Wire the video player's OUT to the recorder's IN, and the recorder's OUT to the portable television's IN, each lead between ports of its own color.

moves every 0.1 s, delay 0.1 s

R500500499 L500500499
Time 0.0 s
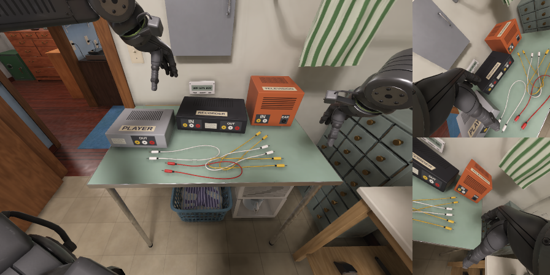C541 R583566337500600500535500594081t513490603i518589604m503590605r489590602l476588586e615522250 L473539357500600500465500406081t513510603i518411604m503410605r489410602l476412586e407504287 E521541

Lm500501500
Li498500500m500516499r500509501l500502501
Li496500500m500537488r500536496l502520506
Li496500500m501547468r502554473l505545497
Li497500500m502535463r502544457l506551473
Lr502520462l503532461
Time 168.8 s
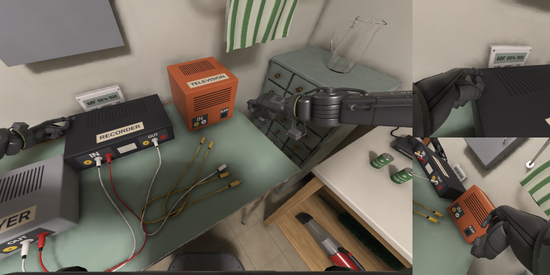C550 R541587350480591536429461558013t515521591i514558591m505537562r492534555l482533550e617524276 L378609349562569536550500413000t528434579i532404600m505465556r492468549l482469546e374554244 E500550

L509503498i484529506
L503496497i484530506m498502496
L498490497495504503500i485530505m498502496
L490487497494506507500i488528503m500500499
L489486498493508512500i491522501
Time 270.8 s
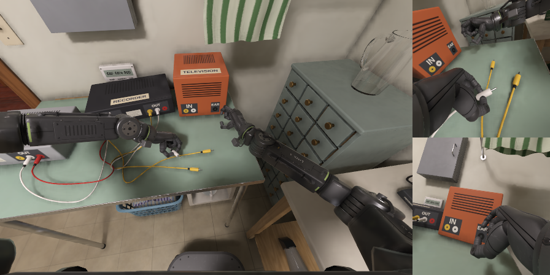C550 R515611371433556549499433575013t514521590i514558591m505537562r492534555l482533550e596600279 L472623336527592472435495424002t515472590i515453592m505462553r492464547l482465543e395548289 E500550

R501501505 L508498516493476503500e510499509
R500501506 L508498518494475503500e511502510
R500501506 L509498519494475503500e514500512
R500500505 L509498520494475503500
R500501505 L510499520494475503500
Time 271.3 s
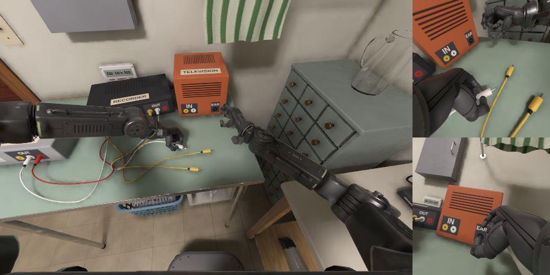C550 R515612374434556549499433575013t514521590i514558591m505537562r492534555l482533550e595600280 L475622343532591473464485408002t515472590i515453592m505462553r492464547l482465543e399546293 E500550

R500501505 L509499519493475503500
R500501505 L509499518493475502500
R500501505 L508499517493476500500
R500502505 L506500514493476497500
R500502505 L505500512493477495500e509503506
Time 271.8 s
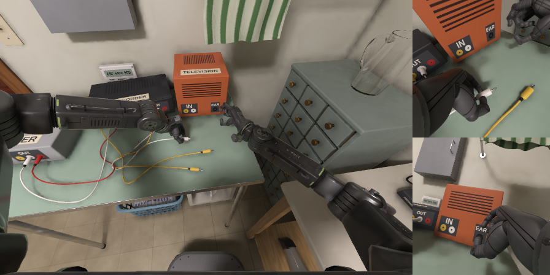C550 R515612376433556549499433574013t514521590i514558591m505537562r492534555l482533550e593600281 L479622351538589476498475403002t515472590i515453592m505462553r492464547l482465543e406546298 E500550

R500501505 L504500510492477493500e508501505
R500501505 L503500509492477492500
R500502505 L503500509492477492500
R500501505 L504500509493478492500
R500502505 L504501508493478492500
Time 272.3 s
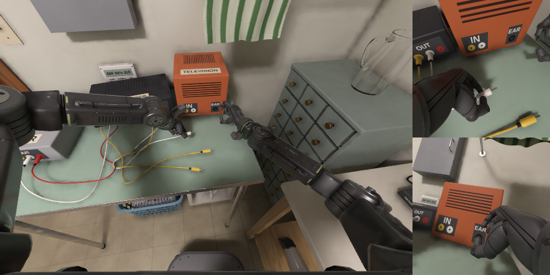C550 R515612379433556549499433575013t514521590i514558591m505537562r492534555l482533550e592600283 L481621356554582481526463411002t515472590i515453592m505462553r492464547l482465543e409547300 E500550

R500502505 L504501508492477492500
R500502505 L504501508492477492500
R500502505 L504500509492477492500
R500503505500501500500 L504501508492477492500
R500503505 L504500508493478491500e506502504
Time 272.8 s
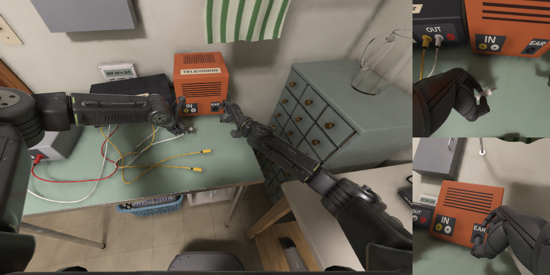C550 R515613381433556549499433574013t514521590i514558591m505537562r492534555l482533550e590600284 L483621360567574492547450428002t515472590i515453592m505462553r492464547l482465543e411549302 E500550

R500503505 L504500508493478491500
R500503504 L503501507493477492500
R500503504 L503501507492477492500
R500504504 L503501507492477492500
R500504505 L504501506492478492500
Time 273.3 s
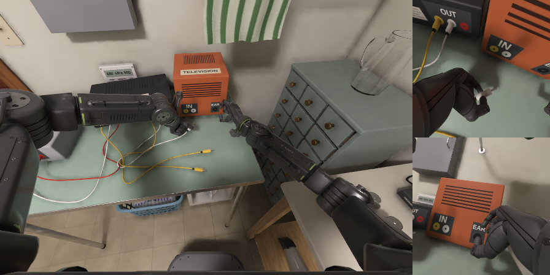C550 R515614384434556550499433575013t514521590i514558591m505537562r492534555l482533550e587601285 L485621364575565508560436451002t515472590i515453592m505462553r492464547l482465543e413551303 E500550

R500504504 L504501506492478492500
R500504504 L503501506492477492500t502483491i504517489
R500504503 L503501505492477491500e506502503
R500505503 L503501505492477491500
R501506503 L503501505492477492500
